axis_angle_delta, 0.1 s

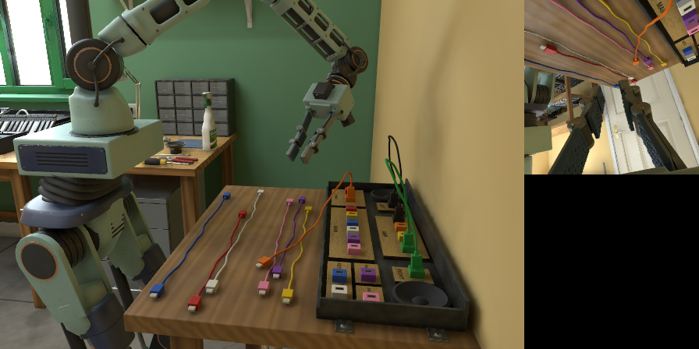R 469 38 158, -36 -68 -64, 88 -47 0, 24. Base. Camera 547 -878 384, -17 94 -29, 98 17 -1

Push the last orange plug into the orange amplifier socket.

position: 0.0 -0.1 0.0; rotation: 0.86 -0.43 -0.28 0.1
base: -0.4 -2.9 0.0
